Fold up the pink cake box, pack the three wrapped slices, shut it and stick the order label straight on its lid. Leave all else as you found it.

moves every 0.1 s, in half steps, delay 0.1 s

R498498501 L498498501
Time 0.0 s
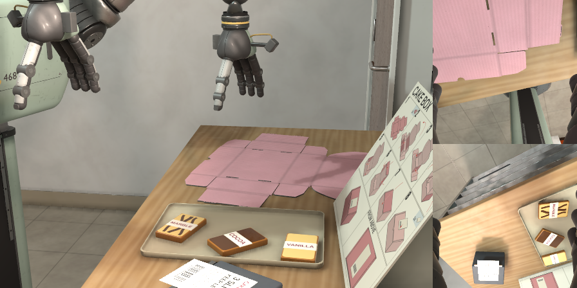C518 R432553500499600500551501586126t500425645i523574647m500574647r477574647e358477483 L509574575499600499449499414126t500576645i523426647m500426647r477426647e479487644

B499504504
B496514516
B491528531
B487540545
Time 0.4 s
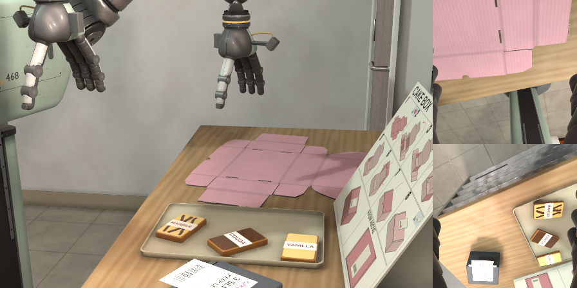C518 R436554504499600501548500587126t500425645i523574647m500574647r477574647e361477485 L511574582499600500451500413126t500576645i523426647m500426647r477426647e479486648

B483550556
B481555562
B481556563
B482553560
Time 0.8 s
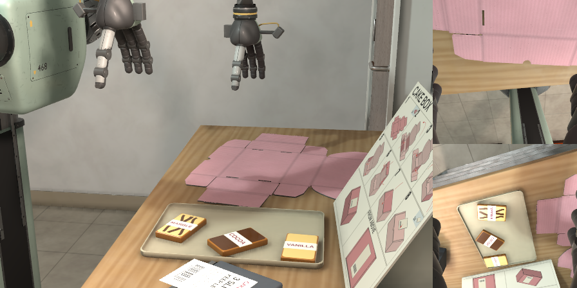C518 R456553544499600499532501595126t500425645i523574647m500574647r477574647e384477508 L517574633499600499467499405126t500576645i523426647m500426647r477426647e474487688

B484546553
B487538544
B491526529
R498502491 B496513514
